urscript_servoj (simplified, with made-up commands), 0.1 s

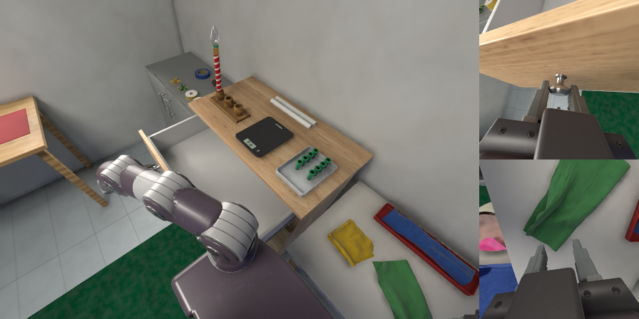R joints 20 25 27 103 0 22 -120, 411 -317 140, 5 -2 -100, 98 17 5, 45. L joints 115 80 7 54 -115 -60 6, 5 735 53, 70 36 -62, -1 -86 -50, 34. Torso joints 735. Base. Head 52 52. Camera -10 61 827, 38 48 -79, 79 -62 0
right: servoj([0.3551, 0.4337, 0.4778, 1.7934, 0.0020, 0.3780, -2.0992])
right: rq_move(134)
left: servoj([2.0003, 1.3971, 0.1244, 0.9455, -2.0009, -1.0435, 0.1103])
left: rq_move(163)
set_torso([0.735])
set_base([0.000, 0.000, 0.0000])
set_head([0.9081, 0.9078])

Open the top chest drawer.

right: servoj([0.3544, 0.4358, 0.4769, 1.7910, 0.0013, 0.3799, -2.0979])
left: servoj([1.9967, 1.3742, 0.1365, 0.9700, -1.9946, -1.0148, 0.0967])
left: rq_move(103)
set_base([0.000, 0.000, 0.0018])
set_head([0.9063, 0.9078])
